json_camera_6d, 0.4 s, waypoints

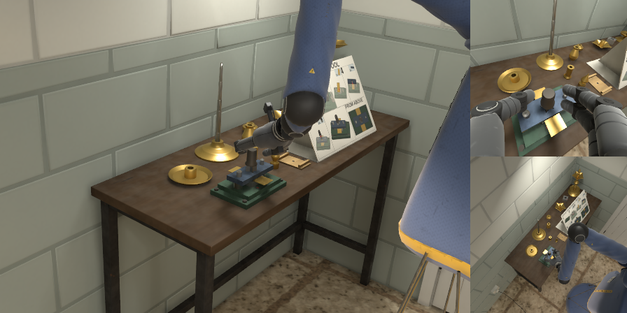R 55 -23 1527, -34 23 91, 92 -12 37, 49, tips 0 -37 176, 15 35 178, -15 34 178. Base. Camera 741, 6 -91 -41
{"arm": {"position": [0.055, -0.023, 1.527], "rotation": [-0.196, -0.965, 0.173, 0.920, -0.120, 0.372], "gripper": 0.049, "thumb": [0.000, -0.037, 0.176], "index": [0.015, 0.035, 0.178], "middle": [-0.015, 0.034, 0.178]}, "base": [0.000, 0.000, 0.000]}

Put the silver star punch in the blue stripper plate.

{"arm": {"position": [0.075, -0.063, 1.468], "rotation": [-0.196, -0.965, 0.174, 0.921, -0.120, 0.370], "gripper": 0.050, "thumb": [0.000, -0.038, 0.176], "index": [0.015, 0.035, 0.178], "middle": [-0.015, 0.035, 0.178]}, "base": [0.000, 0.000, 0.000]}
